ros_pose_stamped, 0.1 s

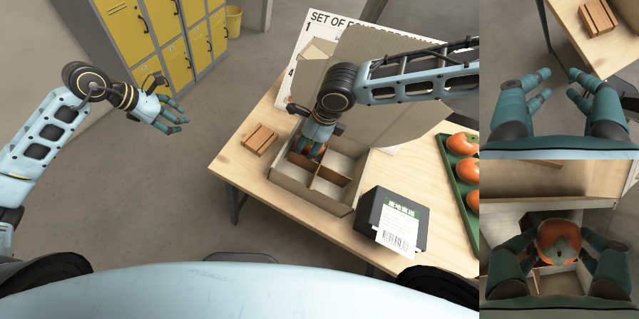R 458 -192 65, 15 -9 -99, 86 -49 17, 56, tips 19 -36 131, 19 36 131, -19 36 131, -19 -36 131. L 499 190 106, 30 -54 -79, -87 -49 0, 23, tips 19 20 131, 19 -19 131, -19 -20 131, -19 20 131. Base. Camera 121 3 525, 51 2 -86, 3 -100 0
right_pose: {position: {x: 0.4577, y: -0.1918, z: 0.0652}, orientation: {x: 0.862, y: 0.500, z: 0.042, w: 0.075}}
right_gripper: {position: 0.0555}
right_thumb: {thumb_x: 0.0188, thumb_y: -0.0361, thumb_z: 0.1307}
right_index: {index_x: 0.0186, index_y: 0.0357, index_z: 0.1313}
right_middle: {middle_x: -0.0186, middle_y: 0.0358, middle_z: 0.1315}
right_ring: {ring_x: -0.0186, ring_y: -0.0362, ring_z: 0.1314}
left_pose: {position: {x: 0.4993, y: 0.1896, z: 0.1058}, orientation: {x: 0.817, y: -0.476, z: 0.281, w: 0.164}}
left_gripper: {position: 0.0234}
left_thumb: {thumb_x: 0.0186, thumb_y: 0.0202, thumb_z: 0.1310}
left_index: {index_x: 0.0186, index_y: -0.0195, index_z: 0.1307}
left_middle: {middle_x: -0.0186, middle_y: -0.0202, middle_z: 0.1314}
left_ring: {ring_x: -0.0186, ring_y: 0.0200, ring_z: 0.1309}
base: {forward: 0.0000, left: 0.0000, turn_left: 0.000}

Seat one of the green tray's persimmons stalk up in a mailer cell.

right_pose: {position: {x: 0.4578, y: -0.1925, z: 0.0537}, orientation: {x: 0.862, y: 0.500, z: 0.043, w: 0.075}}
right_gripper: {position: 0.0413}
right_thumb: {thumb_x: 0.0188, thumb_y: -0.0351, thumb_z: 0.1307}
right_index: {index_x: 0.0186, index_y: 0.0336, index_z: 0.1313}
right_middle: {middle_x: -0.0186, middle_y: 0.0328, middle_z: 0.1315}
right_ring: {ring_x: -0.0186, ring_y: -0.0332, ring_z: 0.1314}
left_pose: {position: {x: 0.4993, y: 0.1897, z: 0.1057}, orientation: {x: 0.817, y: -0.476, z: 0.281, w: 0.164}}
left_gripper: {position: 0.0236}
left_thumb: {thumb_x: 0.0186, thumb_y: 0.0195, thumb_z: 0.1310}
left_index: {index_x: 0.0186, index_y: -0.0196, index_z: 0.1306}
left_middle: {middle_x: -0.0186, middle_y: -0.0203, middle_z: 0.1313}
left_ring: {ring_x: -0.0186, ring_y: 0.0197, ring_z: 0.1309}
